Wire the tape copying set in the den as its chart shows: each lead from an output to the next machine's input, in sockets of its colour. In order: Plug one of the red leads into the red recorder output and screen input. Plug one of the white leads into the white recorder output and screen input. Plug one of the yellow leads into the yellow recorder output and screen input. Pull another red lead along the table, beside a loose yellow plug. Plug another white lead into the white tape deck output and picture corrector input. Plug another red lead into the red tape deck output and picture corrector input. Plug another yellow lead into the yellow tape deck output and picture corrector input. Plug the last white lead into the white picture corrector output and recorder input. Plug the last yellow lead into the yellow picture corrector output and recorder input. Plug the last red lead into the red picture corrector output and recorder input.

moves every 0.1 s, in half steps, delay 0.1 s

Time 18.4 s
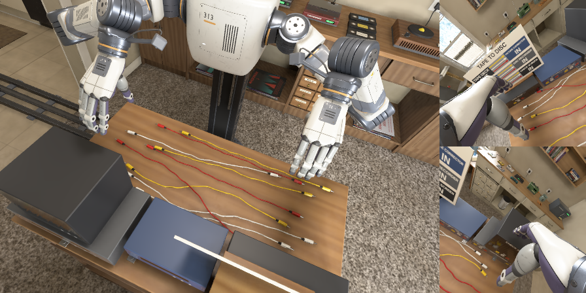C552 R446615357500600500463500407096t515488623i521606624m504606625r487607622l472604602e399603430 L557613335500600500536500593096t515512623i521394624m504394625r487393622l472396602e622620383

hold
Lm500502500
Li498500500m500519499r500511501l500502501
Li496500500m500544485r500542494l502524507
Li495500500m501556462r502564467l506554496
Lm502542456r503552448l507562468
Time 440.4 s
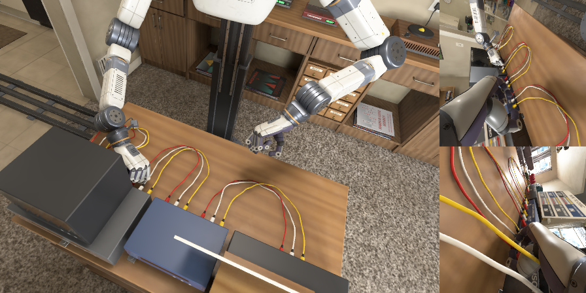C552 R447690349488584448592490462000t518538605i520552607m506545563r490542556l478542551e424624458 L547654360498584446598490481018t516476607i517430608m506456575r490460566l478461559e637600425

Rt502515492i503486491
Rt502516491i503485490
Ri503486491
Rt501516492
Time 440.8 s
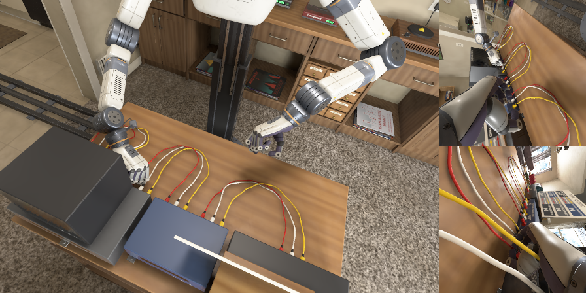C552 R446690349488584448592490462000t519538604i519551606m506545563r490543556l478541551e424624457 L547654360498584446598490481018t516476607i517430608m506456575r490460566l478461559e637600425

R498498494
R500498500
R502498504
R502500506
R502500506
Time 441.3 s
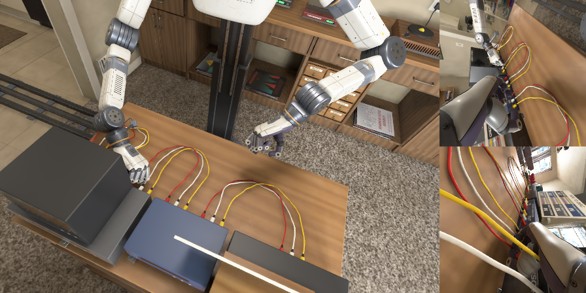C552 R447689349488584447592490462000t518538605i519552607m506545563r490543556l478541551e424624458 L547654360498584446598490481018t516476607i517430608m506456575r490460566l478461559e637600425

Rt501512494i502488493
Rt501509495i502490494m500500499r499501499l500501499
R502500504t501511494i502489493
Rt501513493i502487492
Rt501514492i502487491m500500501r500500501
R500500502t501510495i502492494m500499503l500499501
R500500500t500501498i500502498m500498507r500497505l501498505
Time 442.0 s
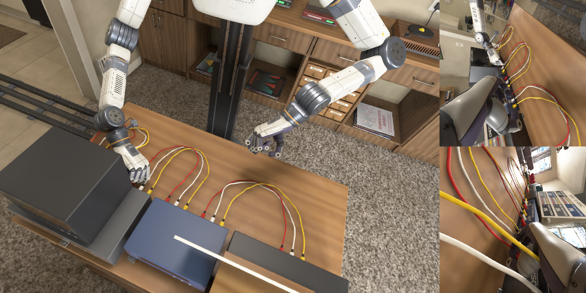C552 R447689349488584448592490462000t518538606i520552608m506545562r490543556l478542550e424624458 L547654359498584446598490481018t516476607i517430608m506456575r490460566l478461559e637600425

Rt500495501i499508500m500499506r500499506l501498506
Rt500494501i499509500m500500505r500498508l501498507
Rt500494502i499509501m500500502
Rt500497500m500500502r500498504l501499503
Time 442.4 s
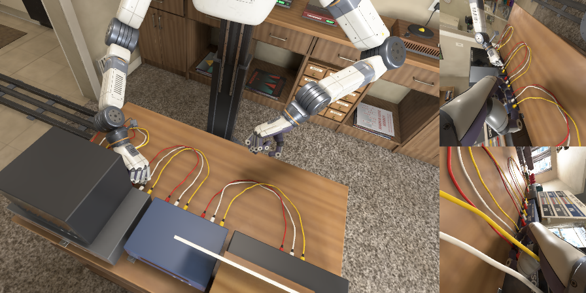C552 R447689350488584448592490462002t518534606i519558606m507544569r490541563l479540557e424624458 L547654360498584446598490481018t516476607i517430608m506456575r490460566l478461559e637600425

Rt500499500i499506502m500500502r500500502l500500501
Rt500501500m500500502r500500501l500500501
R506494502t500499500i499507502m500500502
R510482508m500500502
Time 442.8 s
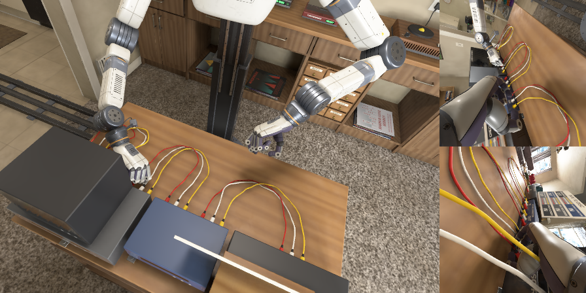C552 R447689350488584448592489462005t518532607i518562607m507543572r490540566l478539560e424624458 L547654360498584446598490481018t516476607i517430608m506456575r490460566l478461559e637600425

R518470516m500500502
R526462520i499500500
R534452525i500497499
R539438529i501496499
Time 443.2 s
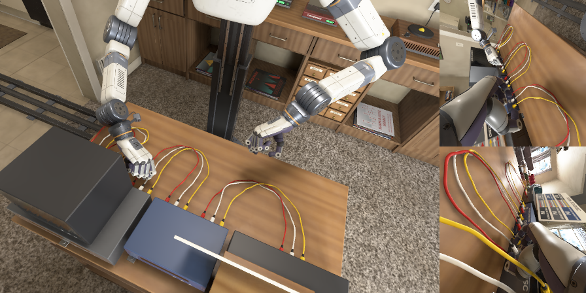C552 R450683353488584448592490462009t518531606i517567608m507543574r490540566l478539560e422624462 L547654360498584446598490481018t516476607i517430608m506456575r490460566l478461559e637600425

R543424533
R549408539i500498500e493502538
R551404551e495504544
R549412569e495504554
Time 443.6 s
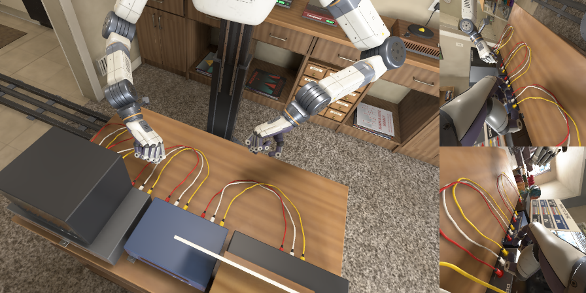C552 R459668360488584447592490462007t518531606i518563608m507543574r490540566l478539560e419624469 L547654359498584446598490481018t516476607i517430608m506456575r490460566l478461559e637600425

R544430585e493504564
R540446597
R534462591
R525474574
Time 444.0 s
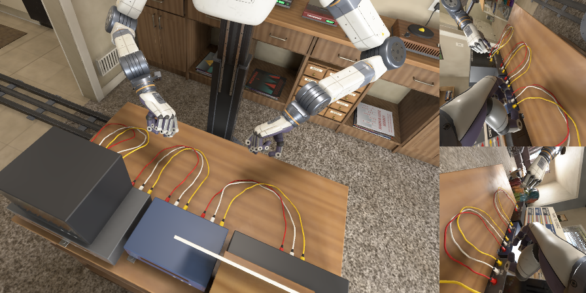C552 R468654378488584447592490462007t518531606i518563608m507543574r490540566l478539560e418624484 L547654360498584446598490481018t516476607i517430608m506456575r490460566l478461559e637600425

R515484544
R506494520
hold
hold
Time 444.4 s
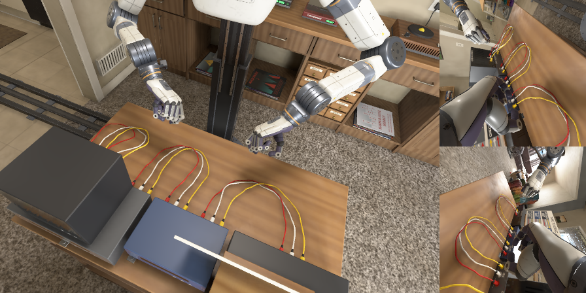C552 R470652384488584447592490462007t518531606i518563608m507543574r490540566l478539560e417624489 L547654360498584446598490481018t516476607i517430608m506456575r490460566l478461559e637600425

hold
hold
hold
hold
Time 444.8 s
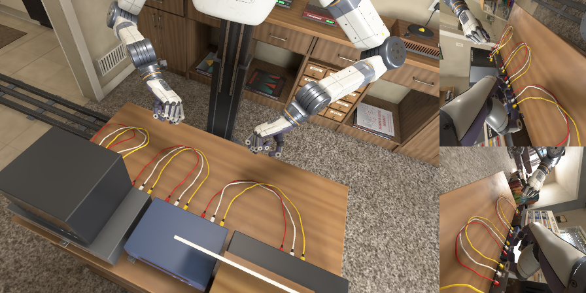C552 R470652384488584448592490462007t518531606i518563608m507543574r490540566l478539560e417624489 L547654360498584446598490481018t516476607i517430608m506456575r490460566l478461559e637600425

hold
hold
hold
hold
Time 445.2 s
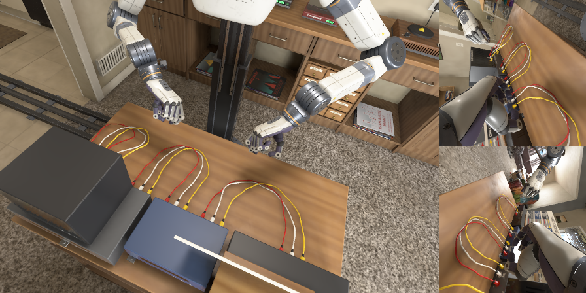C552 R470652384488584448592490462007t518531606i518563608m507543574r490540566l478539560e417624489 L547654360498584446598490481018t516476607i517430608m506456575r490460566l478461559e637600425

done
